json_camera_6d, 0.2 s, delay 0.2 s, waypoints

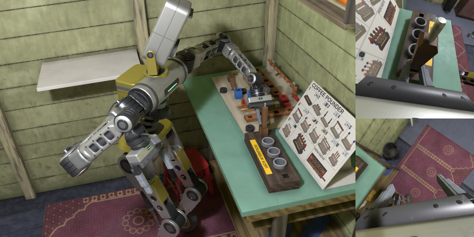R -56 179 1162, 43 84 33, -49 52 -70, 110. L 398 16 1770, 15 97 -18, -99 14 -7, 21. Base. Camera 1162, -7 -82 -57
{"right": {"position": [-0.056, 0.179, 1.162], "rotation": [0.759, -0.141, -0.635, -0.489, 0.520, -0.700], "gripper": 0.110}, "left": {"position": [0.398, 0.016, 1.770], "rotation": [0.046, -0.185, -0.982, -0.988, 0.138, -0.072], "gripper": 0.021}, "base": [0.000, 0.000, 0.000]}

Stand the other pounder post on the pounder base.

{"right": {"position": [-0.056, 0.179, 1.163], "rotation": [0.765, -0.129, -0.631, -0.491, 0.518, -0.701], "gripper": 0.110}, "left": {"position": [0.398, 0.016, 1.771], "rotation": [0.059, -0.178, -0.982, -0.987, 0.139, -0.085], "gripper": 0.031}, "base": [0.000, 0.000, 0.000]}
